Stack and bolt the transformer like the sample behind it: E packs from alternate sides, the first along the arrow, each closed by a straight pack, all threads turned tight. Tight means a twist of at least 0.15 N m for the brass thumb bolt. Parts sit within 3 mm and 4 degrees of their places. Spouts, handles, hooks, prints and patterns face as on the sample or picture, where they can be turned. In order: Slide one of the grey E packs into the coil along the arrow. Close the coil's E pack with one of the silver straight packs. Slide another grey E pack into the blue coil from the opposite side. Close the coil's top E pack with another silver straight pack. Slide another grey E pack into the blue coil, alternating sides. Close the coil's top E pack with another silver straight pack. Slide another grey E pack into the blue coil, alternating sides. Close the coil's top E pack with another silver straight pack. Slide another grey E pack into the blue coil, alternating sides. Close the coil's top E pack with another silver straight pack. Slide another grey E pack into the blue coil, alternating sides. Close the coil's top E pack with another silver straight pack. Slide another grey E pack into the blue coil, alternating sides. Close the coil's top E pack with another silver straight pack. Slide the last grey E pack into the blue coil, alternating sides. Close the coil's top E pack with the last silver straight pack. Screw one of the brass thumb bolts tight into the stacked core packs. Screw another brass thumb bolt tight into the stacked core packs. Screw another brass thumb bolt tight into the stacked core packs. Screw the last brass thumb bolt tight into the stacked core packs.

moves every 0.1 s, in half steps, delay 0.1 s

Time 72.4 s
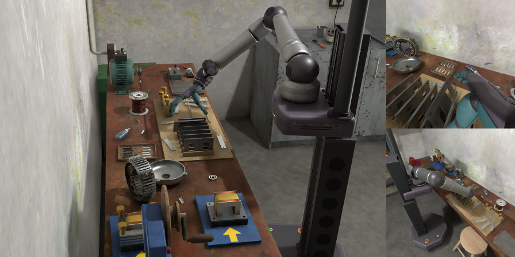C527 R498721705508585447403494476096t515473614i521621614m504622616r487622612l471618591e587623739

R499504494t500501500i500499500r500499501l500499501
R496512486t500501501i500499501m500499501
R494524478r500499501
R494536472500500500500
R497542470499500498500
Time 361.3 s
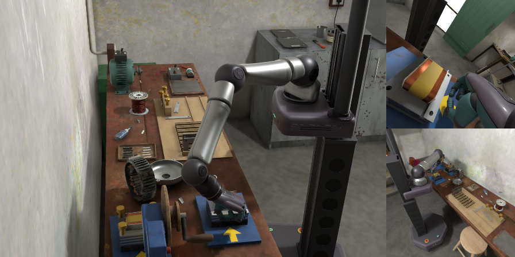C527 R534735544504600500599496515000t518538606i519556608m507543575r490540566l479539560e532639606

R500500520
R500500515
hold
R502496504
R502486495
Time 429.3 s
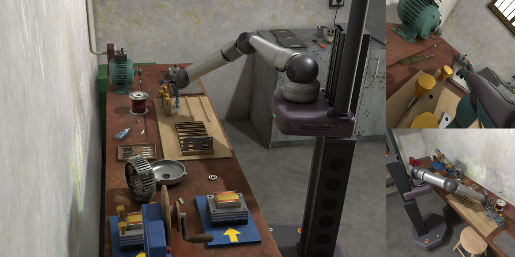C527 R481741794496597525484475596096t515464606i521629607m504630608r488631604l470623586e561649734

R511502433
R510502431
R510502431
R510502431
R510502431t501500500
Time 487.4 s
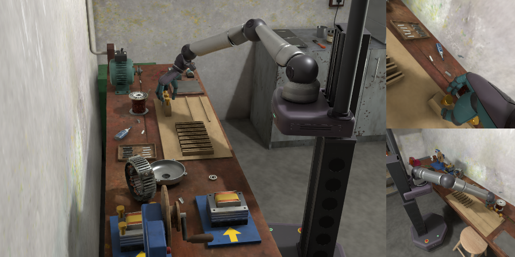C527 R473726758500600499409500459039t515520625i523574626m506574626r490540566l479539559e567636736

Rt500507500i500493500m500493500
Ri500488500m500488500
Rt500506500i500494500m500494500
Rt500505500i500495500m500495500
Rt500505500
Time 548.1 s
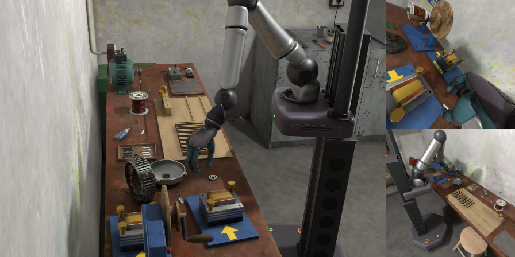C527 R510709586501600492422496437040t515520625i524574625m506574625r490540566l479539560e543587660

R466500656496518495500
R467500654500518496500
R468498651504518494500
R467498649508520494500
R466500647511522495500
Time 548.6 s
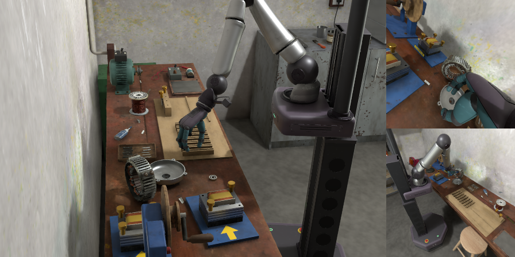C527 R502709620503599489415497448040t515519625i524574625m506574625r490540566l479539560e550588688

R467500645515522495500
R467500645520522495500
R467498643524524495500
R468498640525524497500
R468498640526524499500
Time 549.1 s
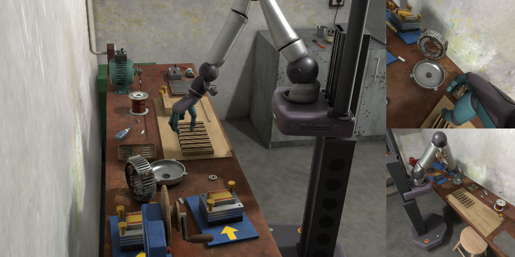C527 R494709653506600500407506463040t515519625i524574625m506574625r490540566l479539560e558582689

R468498640524524500500
R468498642523522503500
R468498642521522503500
R470498646517522503500
R470498646513522505500
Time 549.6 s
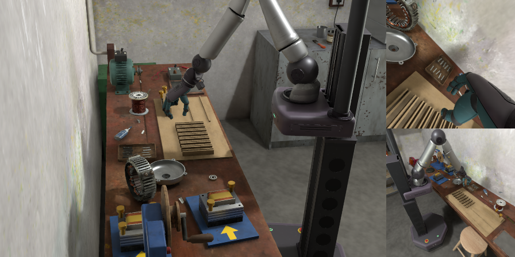C527 R486709686507598516402510482040t515519625i524574625m506574625r490540566l479539560e557581684

R469498648507520506500
R468500651502520508500
R469500653495518509500e504544582
R468498656491518509500e508550584
R469498657489516509500e508558584
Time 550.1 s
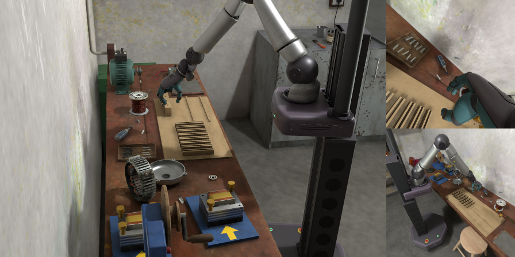C527 R478709719506598519400507498040t515519625i524574625m506574625r490540566l479539560e555587695

R469498657486516508500
R469498657484514509500
R468498656484514508500
R468498656484512508500
R469502648487512506500
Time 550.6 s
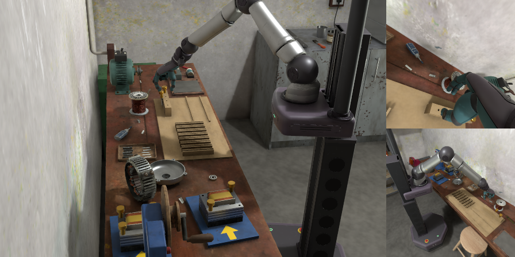C527 R470709754502600507401502510040t515519625i524574625m506574625r490540566l479539560e555602713

R473518629491510504500
R480534600495510504500
R487542559
R495536527501504502500
R499520507
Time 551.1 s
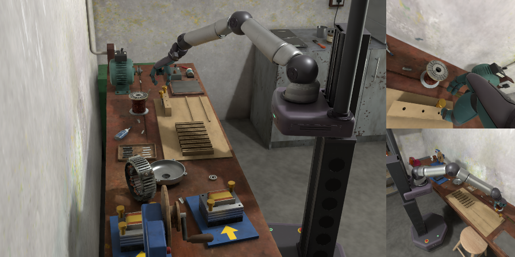C527 R464715780500600499402500517040t515519625i524574625m506574625r490540566l479539560e550626723

R500508500
hold
hold
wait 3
R502496495
R501496493
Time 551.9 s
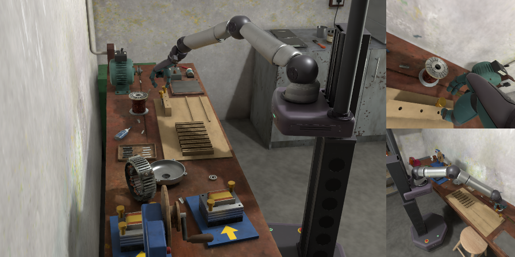C527 R464718781500600500402500518040t515519625i524574625m506574625r490540566l479539560e550629724

hold
hold
hold
R501516497
R501534497
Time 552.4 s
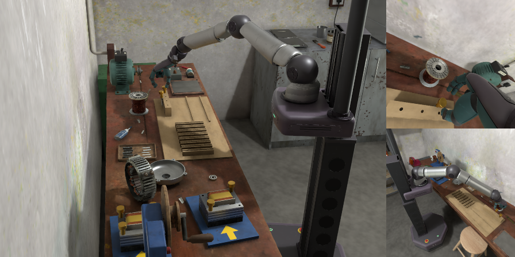C527 R463718780500600500402500518040t515519625i524574625m506574625r490540566l479539560e550629724

R501544497
R501540497
R501524497
hold
hold
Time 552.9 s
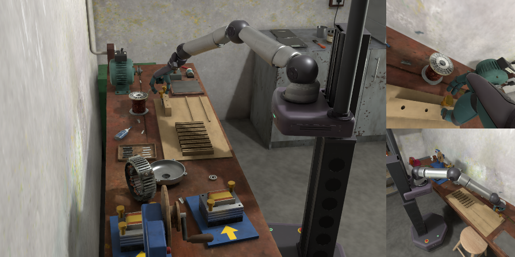C527 R463726780500600500402500518040t515519625i524574625m506574625r490540566l479539560e549634724

Rt500507500i500495500m500494500
Rt500512500i500489500m500488500
Rt500508500i500492500m500492500
Rt500505499i499498500m500498499l500501499
Rt500507498i499497499m500497499r500500497l501500497
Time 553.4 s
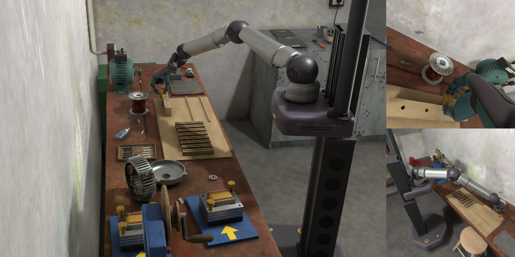C527 R463726780500600500402500518021t515529625i524565625m506565625r490540566l479539560e549634725

Rt500507498l501500497
Rr500500497l501500497
Rr500500497l500500497
Rr500500497
Rr500500497l500501498
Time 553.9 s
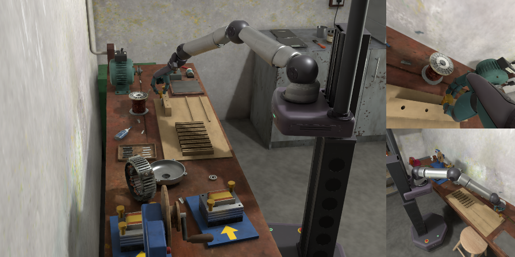C527 R463726780500600500402500518018t515531624i523565625m506564625r490540561l479539555e549634725

Rr500501498l500501498
hold
R504494498
R504486498r499501499l500501499
R502470499
R502438499
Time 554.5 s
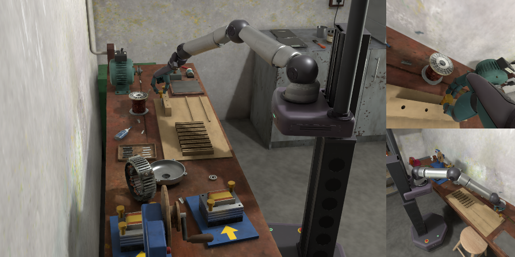C527 R463725780500600500402500518018t515531624i523565625m507565625r490541558l479541553e549634725

R503408497500498500500
R505378487497484499500
R510370469497468497500
R517392431493448494500
R524428390491432491500
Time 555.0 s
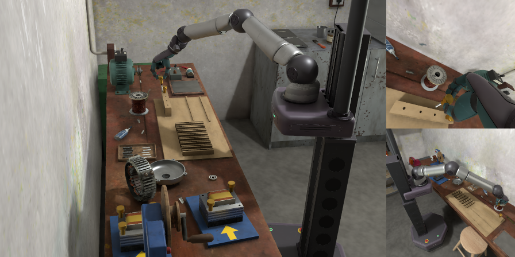C527 R464703777501600499400501506018t515531624i523565625m507564625r490542558l478541552e552622723

R531466361486418489500
R531486347483410488500
R533496342482406489500t501505499m500497499r500501499
R535498341481406491500e478496481
R535498341479410498500
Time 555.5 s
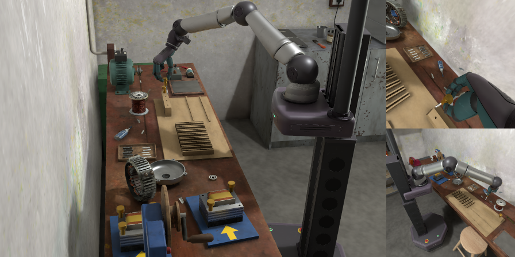C527 R471697746512599493417506444018t516531624i523565625m507564625r490542558l478541552e554614720

R537500340479416503500
R537500340483426510500
R538500339488438517500
R540498338493450523500
R542498338495462528500
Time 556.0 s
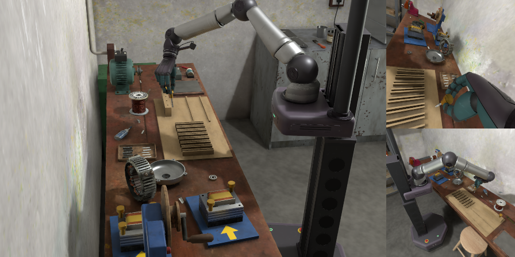C527 R479697712511599489461494408018t516531624i523565625m507564625r490542557l478541552e553608716

R543498339502476534500
R542500342507488539500
R544500341514496540500
R542500342518500540500
R542498342523500536500
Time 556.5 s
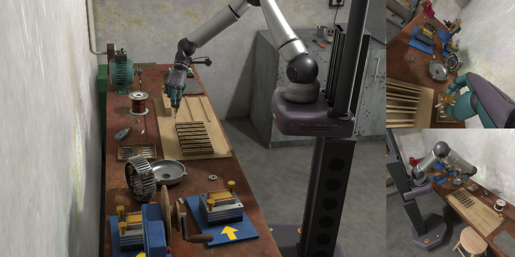C527 R487697676485599494478491403018t516531624i523565625m507564625r490542557l478541552e563592710

R543500344525498530500
R541500345527492521500
R538500348526486512500t500505499m499496498e474456400
R535498350523476503500
R535498350522464494500
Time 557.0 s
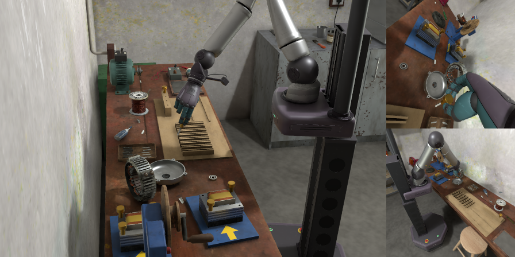C527 R495697642468594512484507402018t516531624i523565625m506564625r490542557l478541552e566581695

R533496351517452485500
R532496353514440478500
R533494355510430473500
R532496358506424469500
R532496358502420466500e409560425
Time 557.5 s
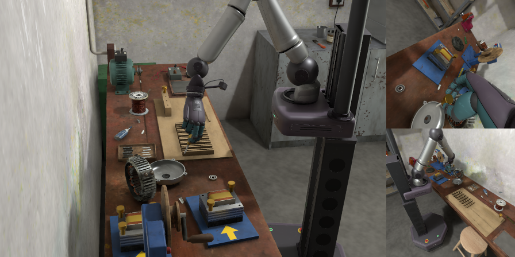C527 R503697609475596511528518406018t516531624i523565625m506563624r490542557l478541552e555578669

R531498356500418467500
R530498359497422470500
R529502366495430474500
R525520392495446480500t499506498i500498500m501498499
R520540423496460486500
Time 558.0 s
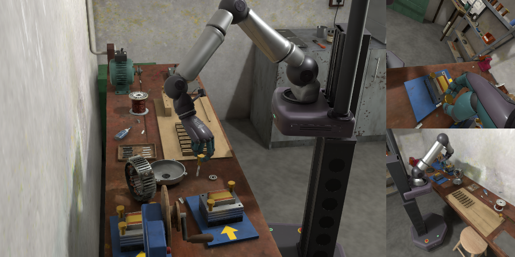C527 R510697577495600501579505438018t516531624i523565625m506563624r490542557l478541552e535594651

R512546459
R506538484
R504520498498498501500
R503508501
hold
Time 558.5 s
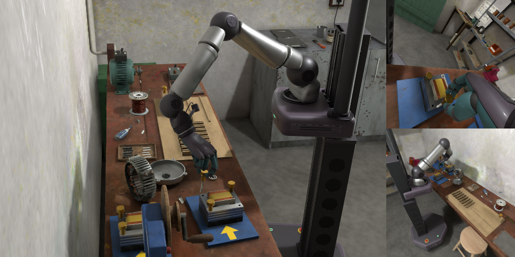C527 R512705569500600500586500449018t515532624i524565625m507564625r490542557l478541552e528606642

hold
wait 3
R503498505
Rt501505499i500497499m499496499
R503498505
hold
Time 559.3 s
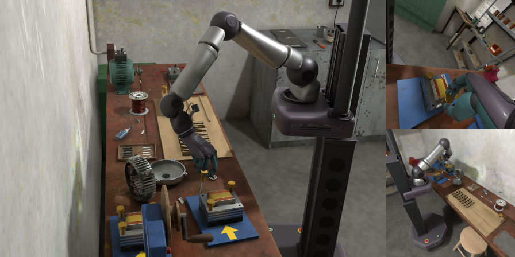C527 R512705570499600500586500449018t515531624i524565625m506564625r490542557l478541552e528606642

hold
R500504504502500495500
R498512505503500488500
R495518504502500486500
R497518503502500486500
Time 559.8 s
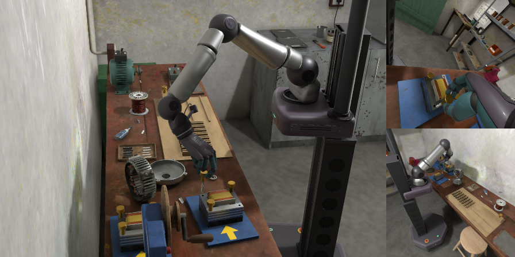C527 R512707570504600501586497449018t515531624i524564625m506563625r490542557l478541552e527608642

hold
R501502502500500496500
R503498501
hold
hold
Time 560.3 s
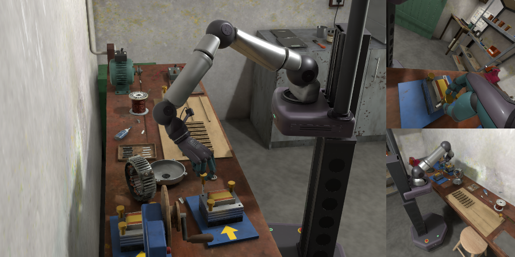C527 R511709570509600501586493449018t515531624i524564625m506563625r490542557l478541552e525613641

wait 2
R503502501
R503506501
R503510501
R501512502
R502512504
R502512504
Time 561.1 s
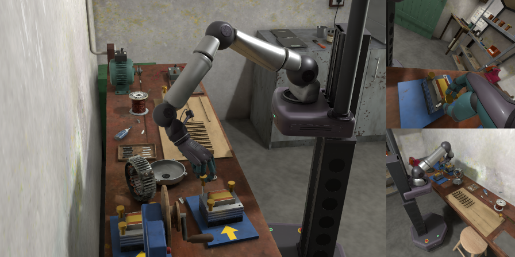C527 R511711570509600501586493449018t515531624i524564625m506563625r490542557l478541552e525614640

R502510504
R501510502
R503510501
R503510501
R503510501
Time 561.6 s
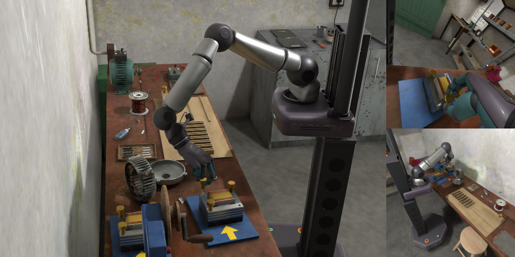C527 R511714570509600501586493449018t515531624i524564625m506563625r490542557l478541552e524616640

R501512502
R501512502
R501512502
R503510503
R503510503
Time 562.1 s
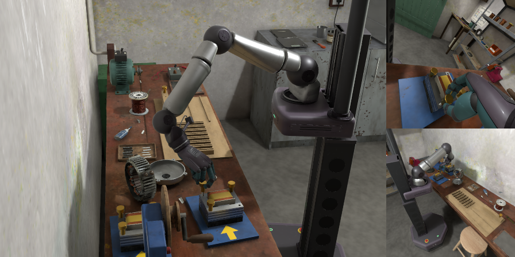C527 R511717570509600501586493449018t515531624i524564625m506563625r490542557l478541552e523618640

R503510503
R501510502
R501510502
R503510501
hold
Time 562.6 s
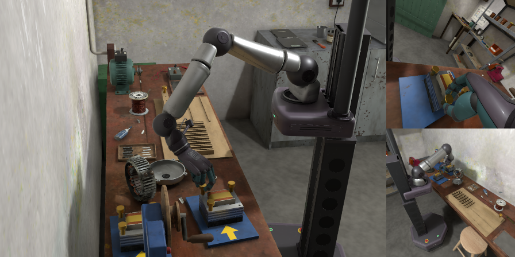C527 R511719570509600501586493449018t515531624i524564625m506563625r490542557l478541552e523619639

hold
R502500504
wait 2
R516498506499500503500t500503500i500499500m500499500
R530496508500500504500t500499500i500499500m500499500
R544496504500500509500t500498500i500503500m500502500
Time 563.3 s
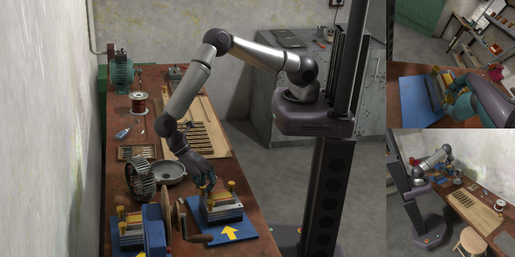C527 R512720570508600501586494449019t514530624i524563625m506564625r490542557l478541552e522619639

R549496497499500512500t502498499i500506500m500505500
R548498485497500512500t501498499i500506500m500507500r500500502l500500502
R542498476496500511500t500499499i500504500
R529496467t498500499i500503500m500503500r500497504l501497503
R511496462r500497504l501498503
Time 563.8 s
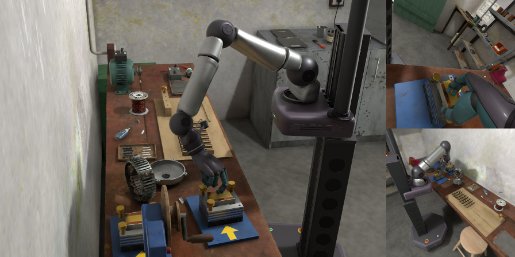C527 R521720569500600500586500449034t518521624i524570625m506570625r490542559l478541554e525612640

R490496465t495501500r500498504l501499503
R476498471t494499500l500500502e500516471
R467498491r500500502l500500502e497516484
R467498504t496495501r500500502l500500502
R471498518
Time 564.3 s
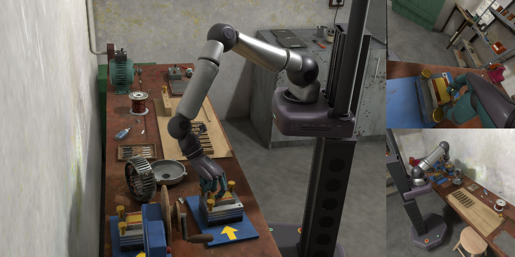C527 R518720562500600500586500449032t513525623i524571625m506571625r490539564l479539558e526614635

R479500525t500496501r500501501
R489500529t502497501r500501501
R502498532t504498501
R513498529
R524498524t505501500
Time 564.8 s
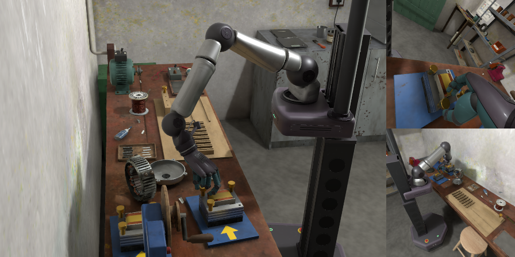C527 R514720568500600500586500449037t512519625i524571625m506571625r490540566l479539559e525615638

R530498513
R532498503t504504499
R533498489t503505499
R531500481t501506499
R520498471t499506499
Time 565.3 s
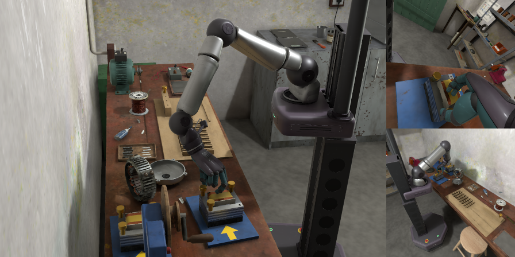C527 R520720569500600500586500449037t518519625i524571625m506571625r490540566l479539559e526612640

R506498466t497505500
R489498467t496503500
R477500478
R470500492t497499500
R468500506
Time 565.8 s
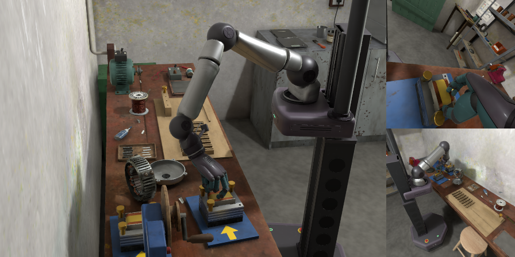C527 R519720562500600500586500449030t515526624i524571625m506571625r490540566l479539559e526614636

R472500520t499496500
R477500526t501495501
R488498532t502494501
R501498535t504494501
R515498533t505496501
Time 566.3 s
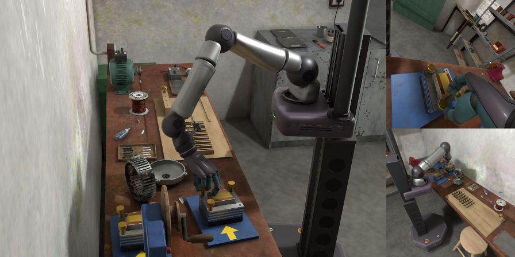C527 R514720566500600499586500449034t511522624i524571625m506571625r490540566l479539559e525616637

R525500526t506499501
R531500514t505501500
R532500503t504503500
R532498492t502504499
R529498482t500505499
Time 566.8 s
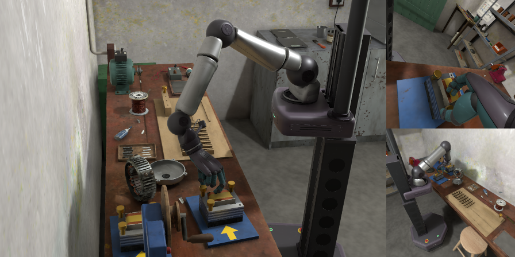C527 R519720570500600500586500449038t518518625i524571625m506571625r490540566l479539559e525612641

R520498471t498505499
R506498466
R489498467t496502500
R476500476t495500500
R468500493
